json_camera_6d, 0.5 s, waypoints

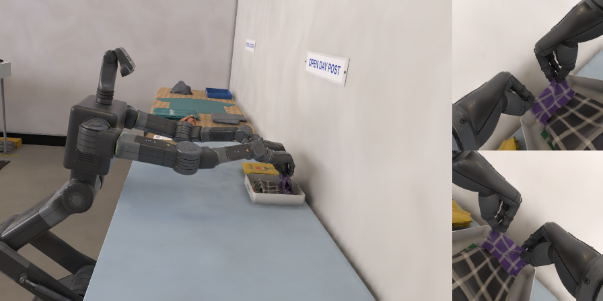R 256 93 1766, 37 79 48, 81 -53 24, 0, tips 16 36 125, 22 51 126, 4 49 126, -12 47 122, -28 49 110. L 247 68 1848, 41 91 10, -87 36 33, 0, tips 15 -38 125, 22 -50 125, 4 -52 124, -12 -47 122, -28 -49 109. Base. Camera 674, 10 -96 -28
{"right": {"position": [0.256, 0.093, 1.766], "rotation": [-0.446, -0.306, 0.841, 0.815, -0.528, 0.239], "gripper": 0.000, "thumb": [0.016, 0.036, 0.125], "index": [0.022, 0.051, 0.126], "middle": [0.004, 0.049, 0.126], "ring": [-0.012, 0.047, 0.122], "little": [-0.028, 0.049, 0.110]}, "left": {"position": [0.247, 0.068, 1.848], "rotation": [-0.260, 0.222, -0.940, -0.874, 0.359, 0.327], "gripper": 0.000, "thumb": [0.015, -0.038, 0.125], "index": [0.022, -0.050, 0.125], "middle": [0.004, -0.052, 0.124], "ring": [-0.012, -0.047, 0.122], "little": [-0.028, -0.049, 0.109]}, "base": [0.000, 0.000, 0.000]}

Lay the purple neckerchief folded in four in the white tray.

{"right": {"position": [0.219, 0.120, 1.769], "rotation": [-0.430, -0.366, 0.825, 0.878, -0.384, 0.287], "gripper": 0.000, "thumb": [0.016, 0.056, 0.118], "index": [0.021, 0.040, 0.122], "middle": [0.005, 0.042, 0.123], "ring": [-0.012, 0.047, 0.122], "little": [-0.027, 0.050, 0.110]}, "left": {"position": [0.210, 0.095, 1.853], "rotation": [-0.251, 0.165, -0.954, -0.936, 0.211, 0.283], "gripper": 0.000, "thumb": [0.017, -0.056, 0.118], "index": [0.020, -0.039, 0.121], "middle": [0.004, -0.049, 0.123], "ring": [-0.012, -0.047, 0.122], "little": [-0.028, -0.049, 0.109]}, "base": [0.000, 0.000, 0.000]}
